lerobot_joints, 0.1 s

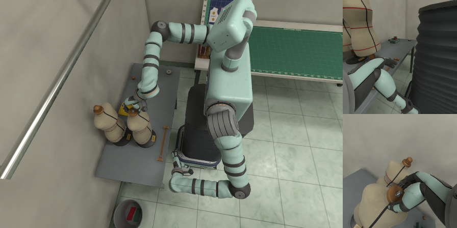R joints 109 13 -84 89 -143 93 -97, 429 166 408, 1 16 -99, 100 -4 1, 45, tips 12 10 105, 18 68 106, 3 68 105. L joints -31 41 5 108 123 -92 -17, 143 296 128, -46 -49 -75, -73 68 0, 81, tips 12 24 95, 18 -102 96, 3 -102 98. Torso joints 327. Base. Camera 155 519 1134, 10 -45 -89, -99 -16 -2
{"right_j1.pos": 108.8, "right_j2.pos": 12.9, "right_j3.pos": -84.4, "right_j4.pos": 89.3, "right_j5.pos": -142.8, "right_j6.pos": 93.0, "right_j7.pos": -97.4, "right_grip.pos": 56, "right_thumb_x.pos": 12.1, "right_thumb_y.pos": 10.2, "right_thumb_z.pos": 104.7, "right_index_x.pos": 17.5, "right_index_y.pos": 67.7, "right_index_z.pos": 105.6, "right_middle_x.pos": 3.1, "right_middle_y.pos": 67.9, "right_middle_z.pos": 105.2, "left_j1.pos": -30.6, "left_j2.pos": 40.5, "left_j3.pos": 4.6, "left_j4.pos": 107.7, "left_j5.pos": 123.1, "left_j6.pos": -92.2, "left_j7.pos": -16.6, "left_grip.pos": 100, "left_thumb_x.pos": 12.4, "left_thumb_y.pos": 24.0, "left_thumb_z.pos": 95.3, "left_index_x.pos": 18.1, "left_index_y.pos": -102.0, "left_index_z.pos": 96.3, "left_middle_x.pos": 3.5, "left_middle_y.pos": -102.4, "left_middle_z.pos": 97.6, "t1.pos": 327.4, "forward.pos": 0.0, "left.pos": 0.0, "turn_left.pos": 0.0}

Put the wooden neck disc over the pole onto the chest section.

{"right_j1.pos": 108.7, "right_j2.pos": 12.8, "right_j3.pos": -84.5, "right_j4.pos": 89.2, "right_j5.pos": -142.9, "right_j6.pos": 92.9, "right_j7.pos": -97.4, "right_grip.pos": 58, "right_thumb_x.pos": 12.1, "right_thumb_y.pos": 9.2, "right_thumb_z.pos": 104.6, "right_index_x.pos": 17.5, "right_index_y.pos": 69.7, "right_index_z.pos": 105.6, "right_middle_x.pos": 3.1, "right_middle_y.pos": 69.9, "right_middle_z.pos": 105.3, "left_j1.pos": -30.6, "left_j2.pos": 40.6, "left_j3.pos": 4.6, "left_j4.pos": 107.7, "left_j5.pos": 123.1, "left_j6.pos": -92.2, "left_j7.pos": -16.6, "left_grip.pos": 100, "left_thumb_x.pos": 11.8, "left_thumb_y.pos": 24.3, "left_thumb_z.pos": 95.6, "left_index_x.pos": 17.9, "left_index_y.pos": -101.7, "left_index_z.pos": 95.5, "left_middle_x.pos": 3.5, "left_middle_y.pos": -102.6, "left_middle_z.pos": 97.8, "t1.pos": 327.3, "forward.pos": 0.1, "left.pos": 0.1, "turn_left.pos": 0.0}
